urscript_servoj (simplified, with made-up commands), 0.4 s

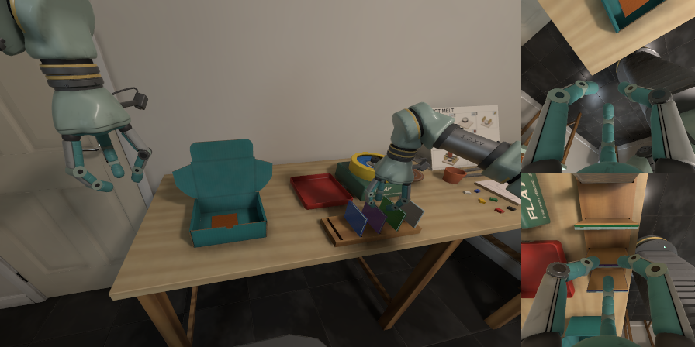R joints 105 64 -93 88 -128 125 11, 489 -445 111, 0 0 -100, -87 50 0, 32, tips 0 -23 147, 21 13 147, -20 12 147. L joints 133 34 -102 92 -100 127 -78, 450 183 295, 0 0 -100, 0 -100 0, 35, tips 0 26 147, 22 -12 146, -22 -13 147. Torso joints 284. Camera 114 -17 482, 84 -15 -52, -18 -98 0
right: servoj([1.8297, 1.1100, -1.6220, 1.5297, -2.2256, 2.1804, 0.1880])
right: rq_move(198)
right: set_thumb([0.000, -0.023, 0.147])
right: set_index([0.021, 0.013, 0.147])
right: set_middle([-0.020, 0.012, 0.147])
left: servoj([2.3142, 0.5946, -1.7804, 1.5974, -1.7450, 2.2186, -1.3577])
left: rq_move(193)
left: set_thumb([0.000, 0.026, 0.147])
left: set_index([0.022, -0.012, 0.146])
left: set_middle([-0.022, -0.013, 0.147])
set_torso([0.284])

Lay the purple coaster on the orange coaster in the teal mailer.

right: servoj([1.7623, 1.1242, -1.6022, 1.5509, -2.2140, 2.1133, 0.2319])
right: rq_move(229)
right: set_thumb([0.000, -0.014, 0.147])
right: set_index([0.014, 0.008, 0.147])
right: set_middle([-0.012, 0.007, 0.147])
left: rq_move(192)
left: set_index([0.022, -0.013, 0.147])
